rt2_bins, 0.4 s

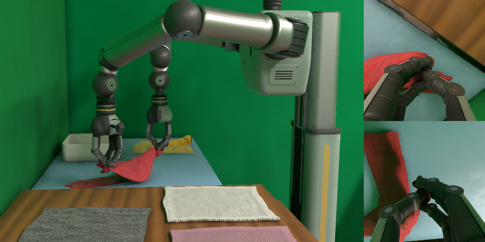R 442 -31 90, 0 1 -100, -100 6 0, 0, tips 0 -6 144, 23 -4 143, 0 10 150, -23 -7 143. L 611 212 93, 0 0 -100, 88 48 0, 0, tips 0 2 145, 23 3 143, 0 -15 149, -23 6 143. Base. Camera 502 1581 425, -9 -98 -15, -100 9 0

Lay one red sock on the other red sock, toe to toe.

0 164 103 99 128 128 128 255 128 128 128 128 128 128 128 128 128 128 128 128 164 104 100 128 128 128 255 128 128 128 128 128 128 128 128 128 128 128 128 128 128 128
